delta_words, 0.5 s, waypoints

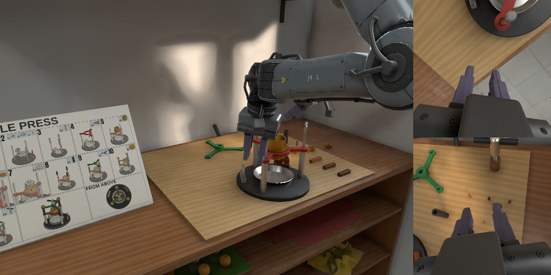R 327 356 1177, -53 72 45, 65 0 76, 34. L 120 336 742, -6 99 14, 92 12 -38, 27. Base. Camera 505, 0 36 93, 100 1 0

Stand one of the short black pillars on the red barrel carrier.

R right 27 down 60 away 28 ccw 11 tipleft 1 L left 112 down 82 near 30 tipaway 12 ccw 36 tipright 4 B500500500
